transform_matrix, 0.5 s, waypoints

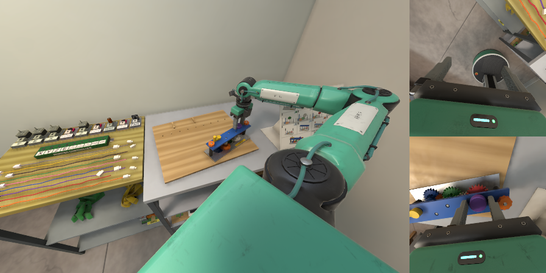R 381 -597 115, 0 0 -100, -12 -99 0, 44. L 534 299 267, 0 0 -100, 0 -100 0, 110. Base. Head -46 44. Camera 111 -60 582, 50 -51 -70, -72 -70 0
right matrix: 0.993 -0.118 -0.001 0.381 -0.118 -0.993 -0.003 -0.597 0.000 0.003 -1.000 0.115; gripper: 0.044
left matrix: 1.000 0.000 -0.003 0.534 0.000 -1.000 0.001 0.299 -0.003 -0.001 -1.000 0.267; gripper: 0.110
base: 0.000 0.000 0.000
head: -0.797 0.767

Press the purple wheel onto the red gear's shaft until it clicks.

right matrix: 0.993 -0.117 0.000 0.381 -0.117 -0.993 -0.001 -0.589 0.000 0.001 -1.000 0.190; gripper: 0.061
left matrix: 1.000 0.000 -0.002 0.534 0.000 -1.000 0.000 0.299 -0.002 0.000 -1.000 0.267
base: 0.000 0.000 -0.001
